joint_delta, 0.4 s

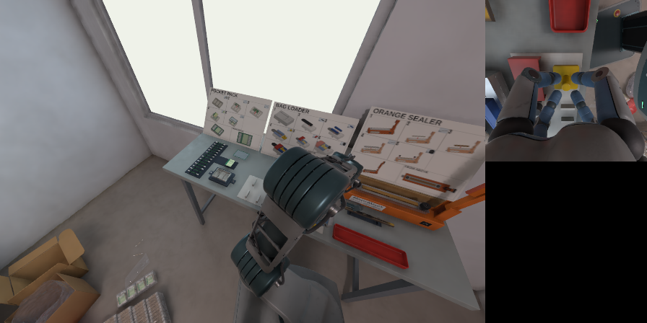R joints -64 106 6 122 0 52 -160, 362 -63 905, -1 0 -100, -46 89 1, 32, tips 0 -25 157, 26 0 157, 0 26 157, -26 0 158. Torso joints 546. Base. Camera 20 175 1520, 69 11 -71, 15 -99 0

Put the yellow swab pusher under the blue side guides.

R499500510509500479501484t500509500i493500500m500491500r509500500 B500500500
